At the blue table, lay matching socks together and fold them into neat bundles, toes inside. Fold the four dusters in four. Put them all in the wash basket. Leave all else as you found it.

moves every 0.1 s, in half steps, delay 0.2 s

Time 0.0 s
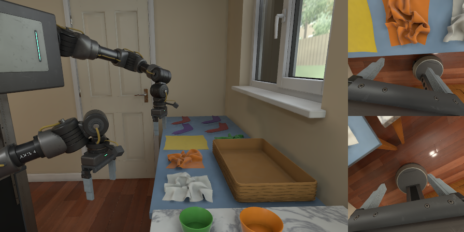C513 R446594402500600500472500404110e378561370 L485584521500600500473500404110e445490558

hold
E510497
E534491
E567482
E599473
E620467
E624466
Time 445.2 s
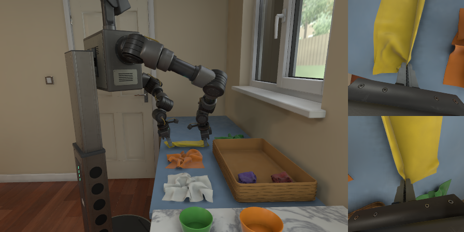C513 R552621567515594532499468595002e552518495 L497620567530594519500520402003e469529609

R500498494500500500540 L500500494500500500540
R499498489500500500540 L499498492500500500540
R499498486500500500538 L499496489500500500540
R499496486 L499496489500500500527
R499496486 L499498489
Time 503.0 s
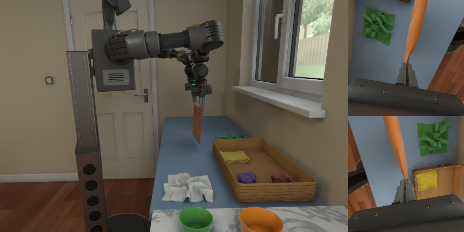C513 R550559555510599510599489507002e545468492 L545559617511599490401510494002e486470649

R543508526501508494500 L559508525501508494500
R531506518501506494500 L545504518
R519502512502504496500 L528502511502502496500
R508500506 L513500506
L504500502501502498500
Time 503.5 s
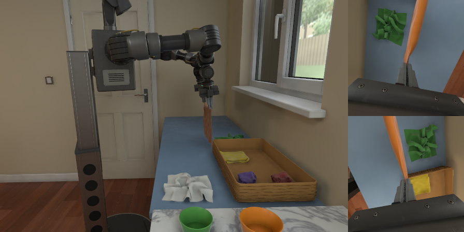C513 R560561561515598510599485501002e544471498 L559561623514598490401514499002e491473641

hold
hold
hold
hold
hold
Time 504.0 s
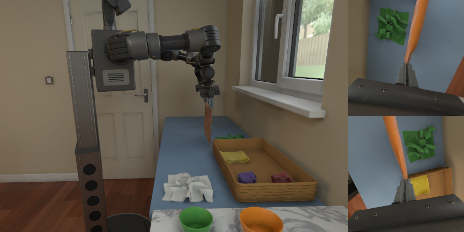C513 R560561562515598510599485501002e544471498 L560561624515598490401515500002e491473641

hold
hold
hold
hold
hold
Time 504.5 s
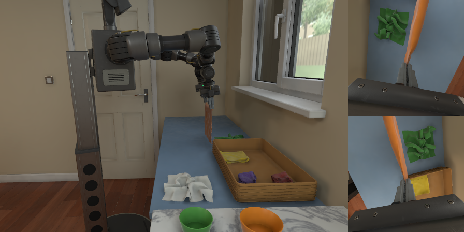C513 R560561561515598510599485501002e544471498 L560561623515598490401515499002e491473641

hold
hold
hold
hold
hold
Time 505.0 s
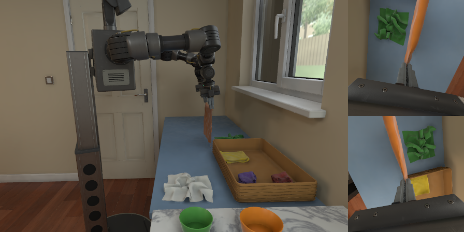C513 R560561561515598510599485501002e544471498 L560561623515598490401515499002e491473641

hold
hold
hold
hold
hold
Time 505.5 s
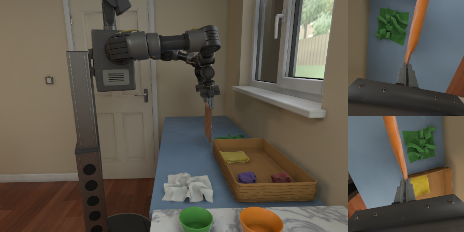C513 R560561561515598510599485501002e544471498 L560561623515598490401515500002e491473641

hold
hold
hold
R485504499499500497500 L484504501e490492520
R467508499 L466510501500500496500
R446514500500502496500e498502508 L446514500499500493500
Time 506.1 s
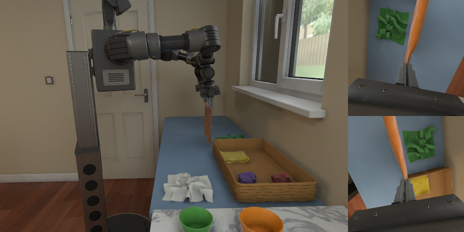C513 R558562561516598510599484501002e544471498 L558562623515598490401515500002e491473642

R432520502499502493500 L433518500499500493500
R426530501500500491500 L424530500499500493500
R422540499501500494500 L422540499499500493500
R425548499501500494500 L425546499498500495500
R426552497498500495500 L428550498500502496500e462526546
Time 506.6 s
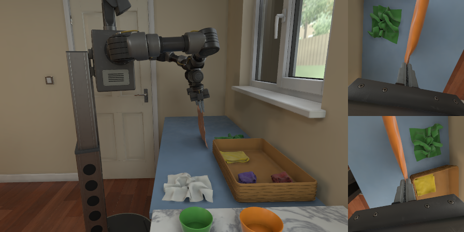C513 R540570561522597510598478500002e543475502 L540570623522597490403522499002e479475659

R429554499500500496500 L429554499500500496500e466526537
R429556499 L428558500
R431558499 L431558499
R434560499e476550544 L434560499
R436564499 L436564499
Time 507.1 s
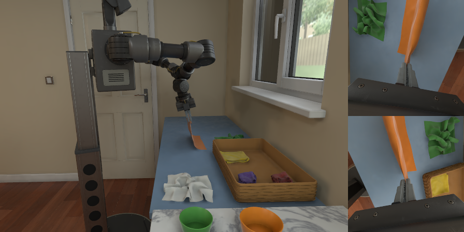C513 R522584561524596510597476500002e540487512 L522584623524596490403524499002e471484669

R437562500499500502500 L437564500499502502500
R445558499500500504500 L442558500500502504500
R453548499499500506500 L452548498499500506500
R466536497499500506500 L466536497499500506500
R477524497 L479524498500500504500
